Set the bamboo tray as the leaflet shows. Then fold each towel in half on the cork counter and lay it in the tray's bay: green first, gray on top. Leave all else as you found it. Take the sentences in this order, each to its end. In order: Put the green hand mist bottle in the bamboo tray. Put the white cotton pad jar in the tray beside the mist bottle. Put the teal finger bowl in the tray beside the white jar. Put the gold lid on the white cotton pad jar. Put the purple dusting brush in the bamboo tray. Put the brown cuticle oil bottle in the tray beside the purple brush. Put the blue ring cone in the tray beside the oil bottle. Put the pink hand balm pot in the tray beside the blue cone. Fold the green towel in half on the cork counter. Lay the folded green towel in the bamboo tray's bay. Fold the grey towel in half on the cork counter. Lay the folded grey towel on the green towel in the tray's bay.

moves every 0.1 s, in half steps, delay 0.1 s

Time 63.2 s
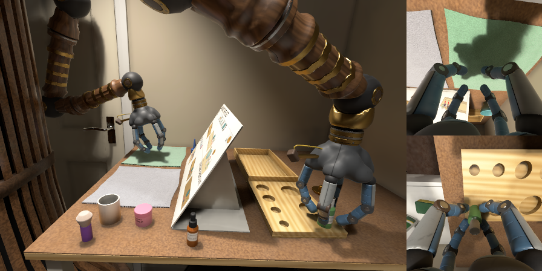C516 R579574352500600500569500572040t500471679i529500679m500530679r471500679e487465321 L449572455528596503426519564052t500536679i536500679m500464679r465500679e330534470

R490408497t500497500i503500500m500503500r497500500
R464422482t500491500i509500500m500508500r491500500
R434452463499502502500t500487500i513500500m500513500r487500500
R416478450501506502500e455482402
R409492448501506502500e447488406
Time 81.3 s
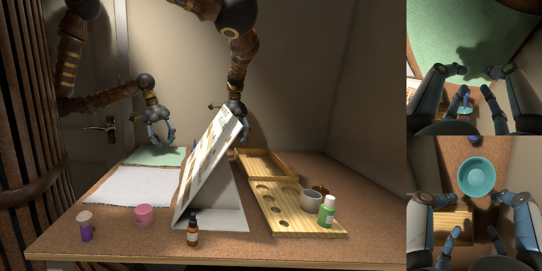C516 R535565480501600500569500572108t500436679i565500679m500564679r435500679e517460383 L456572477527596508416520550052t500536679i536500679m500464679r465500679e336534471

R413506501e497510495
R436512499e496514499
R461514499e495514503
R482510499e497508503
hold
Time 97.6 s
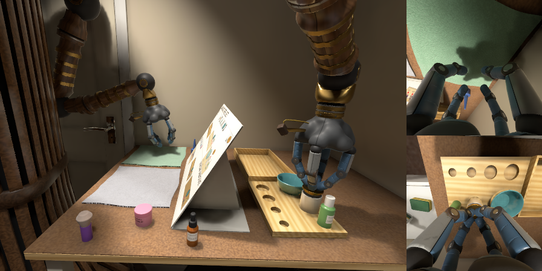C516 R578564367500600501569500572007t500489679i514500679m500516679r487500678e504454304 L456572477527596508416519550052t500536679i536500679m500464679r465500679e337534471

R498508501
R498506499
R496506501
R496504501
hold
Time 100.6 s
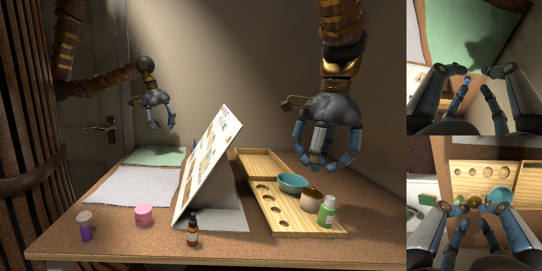C516 R578549367500600500568500573034t500474679i526500679m500527679r473500678e505437305 L456554477527596508416519550052t500536679i536500679m500464679r465500679e337516471

hold
B496498497
B484494488
B469489477
B457485468
B452483464
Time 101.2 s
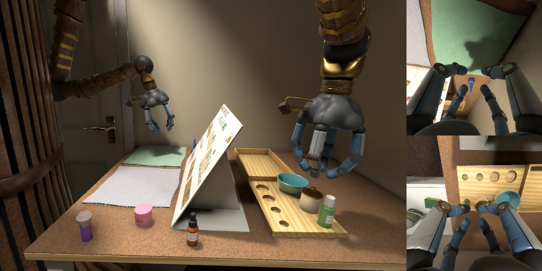C516 R572550357499600499571501571034t500474679i526500679m500527679r473500678e495437295 L454555471526596506417519553052t500536679i536500679m500464679r465500679e333516468

B453483465
B460486471
B473491480
hold
hold
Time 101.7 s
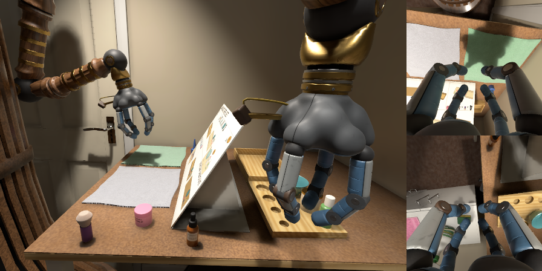C516 R541548317501600501579499562034t500474679i526500679m500527679r473500679e461437268 L437553444528596504424520562052t500536679i536500679m500464679r465500679e320516458

hold
hold
hold
hold
hold
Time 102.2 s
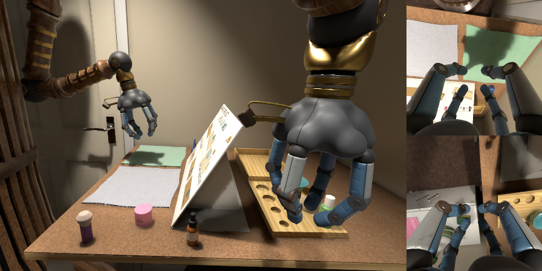C516 R544550319499600500579501562034t500474679i526500679m500527679r473500678e461437268 L440554447527596503424519562052t500536679i536500679m500464679r465500679e321516458

hold
hold
hold
R475500508t500497500i503500500m500503500r497500500
R445502510500498500500t500493500i507500500m500506500r493500500
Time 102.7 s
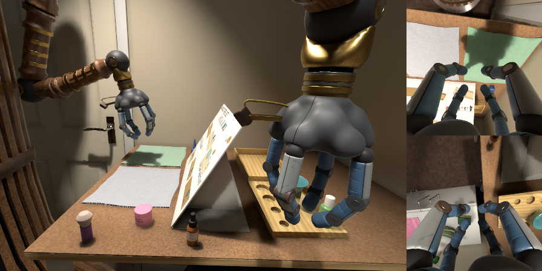C516 R543549319500600500579500562034t500474679i526500679m500527679r473500678e461437269 L439554446528596503424519562052t500536679i536500679m500464679r465500679e321516458

R420504513501496498500e468502466
R401508520500496500500e463498463
R391510526500496500500m500502500e464500465
R393512528500496500500e465504469
R395512527499496502500e462506471
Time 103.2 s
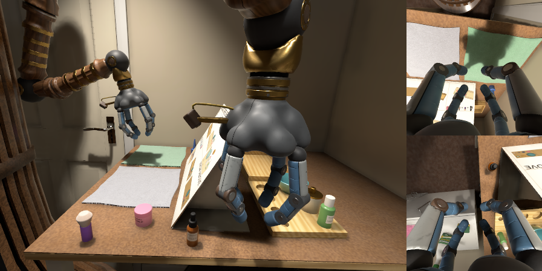C516 R521551323501600500577499564046t500467679i533500679m500533679r467500679e452437258 L439554446528596504424519562052t500536679i536500679m500464679r465500679e320516458

R393512526501496502500e464506473
R391512526501496502500e463510475
R390510523499496502500e463514477
R390510523499496502500e467514483
R391512526499494502500
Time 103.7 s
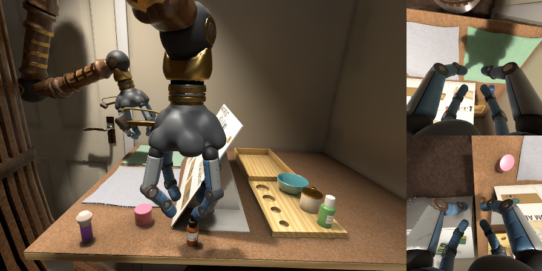C516 R492555329501600500574499567047t500467679i533500679m500533679r466500679e441439250 L439554446528596503424519562052t500536679i536500679m500464679r465500679e321516458

R391512526
R393512526501496502500
R393512526499496502500
R391512526499496502500
R394512524500496500500e472526496
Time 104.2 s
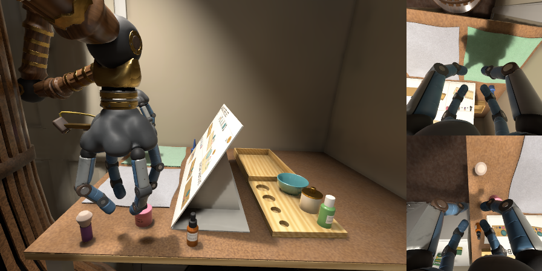C516 R462559335500600500571500570047t500467679i533500679m500533679r466500679e431445246 L439554446528596503424519562052t500536679i536500679m500464679r465500679e321516458

R402514523500496500500
R429520518499496502500
R459522512 L498500501
R482512505
hold
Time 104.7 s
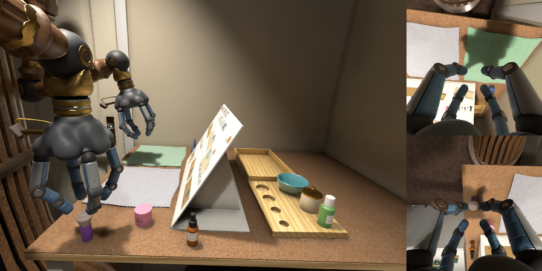C516 R440564340500600500569500572047t500467679i533500679m500533679r466500679e424453246 L439554446528596503424520562052t500536679i536500679m500464679r465500679e321516458

hold
hold
R498500501
hold
R496506501
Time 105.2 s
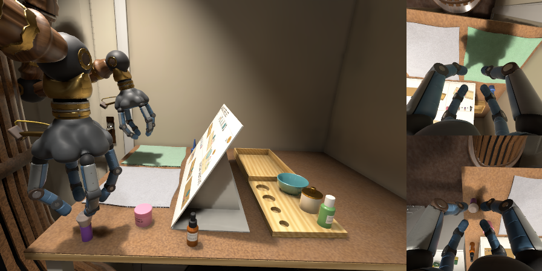C516 R440564340500600500569500572047t500467679i533500679m500533679r466500679e424453246 L439554446528596504424519562052t500536679i536500679m500464679r465500679e321516458

R494520498
R494536498
R496548499
R498548501
R498538501
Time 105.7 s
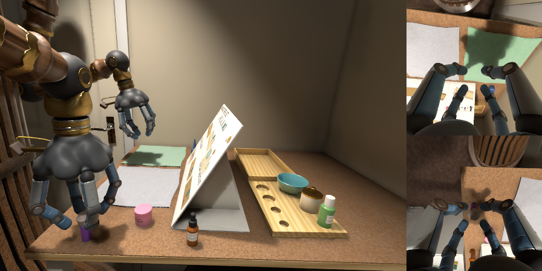C516 R439574339500600500569500572047t500467679i533500679m500533679r466500679e423457247 L439554446528596504424519562052t500536679i536500679m500464679r465500679e321516458

R496526501t500505500i495500500m500495500r504500500
R498520501
R498514501i495500500m500495500r504500500
Rt500505500i495500500m500494500r505500500
Ri495500500m500494500
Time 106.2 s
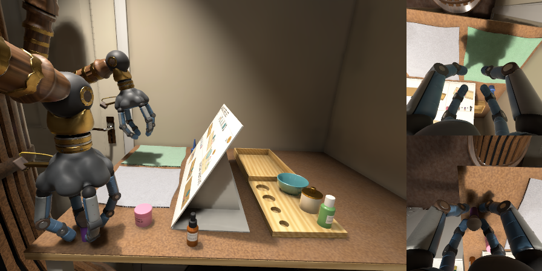C516 R439580339500600500569500572036t500472679i528500679m500528679r471500679e422461249 L439554446528596504424519562052t500536679i536500679m500464679r465500679e321516458

Rt500504500i495500500m500494500r505500500
Rt500505500i494500499m500494499r505500500
Ri494500499m500494499r505500500
Rt500505500i495500500m500494500r505500500
Rt500505500i496500500r505500500
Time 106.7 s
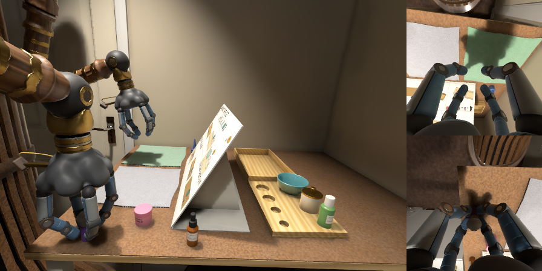C516 R439580339500600500569500572022t500479679i521500678m500520679r477500679e422461249 L439554446528596504424519562052t500536679i536500679m500464679r465500679e321516458

Rt500505500i496500500m500495500r505500500
Rt500499500i497500500m500500499r505500500
Rt500504498i495500498m500493497r505500498
Rt500512493i485500491m500483490r515500491
Rt500519489i476500484m500473484r524500484
Rt500520488i473500482m500471481r527500482
Rm500472482r526500483
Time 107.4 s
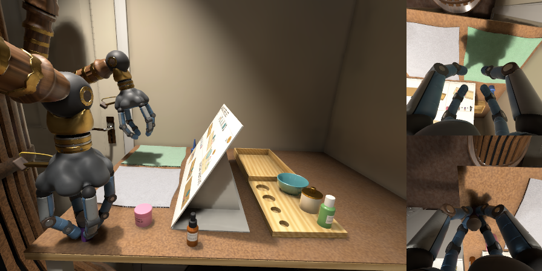C516 R439580339500600500569500572016t500482679i517500678m500517679r482500679e422461249 L439554446528596504424519562052t500536679i536500679m500464679r465500679e321516458

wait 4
R498500499
hold
hold
hold
R500478500
R507454498
